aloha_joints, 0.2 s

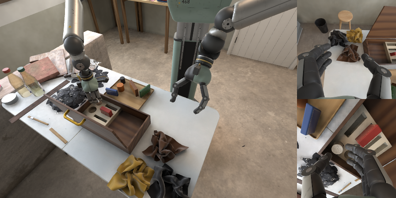R joints 91 68 -120 92 -59 -1 84, 479 -470 98, 4 1 -100, 86 50 4, 42, tips 0 -49 145, 23 6 145, 0 11 147, -23 6 146. L joints 106 22 -117 117 -47 -39 -115, 583 -3 279, 66 -27 -70, -37 -93 0, 79, tips 0 49 145, 23 -48 146, 0 -47 147, -23 -48 146. Torso joints 783. Base. Camera 978 -32 729, -65 -18 -74, -22 97 -4
[1.851, 0.386, -2.049, 2.049, -0.814, -0.676, -2.010, 0.63, 0.000, 0.049, 0.145, 0.023, -0.048, 0.146, 0.000, -0.047, 0.147, -0.023, -0.048, 0.146, 1.592, 1.181, -2.089, 1.610, -1.032, -0.018, 1.468, 0.33, 0.000, -0.049, 0.145, 0.023, 0.006, 0.145, 0.000, 0.011, 0.147, -0.023, 0.006, 0.146, 0.783, 0.000, 0.000, 0.000]

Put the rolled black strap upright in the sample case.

[1.852, 0.386, -2.049, 2.052, -0.816, -0.677, -2.008, 0.63, 0.000, 0.049, 0.145, 0.023, -0.047, 0.147, 0.000, -0.048, 0.147, -0.023, -0.048, 0.146, 1.649, 1.200, -2.139, 1.664, -1.035, -0.030, 1.435, 0.33, 0.000, -0.048, 0.145, 0.023, 0.006, 0.145, 0.000, 0.011, 0.147, -0.023, 0.006, 0.145, 0.783, 0.000, 0.000, 0.000]
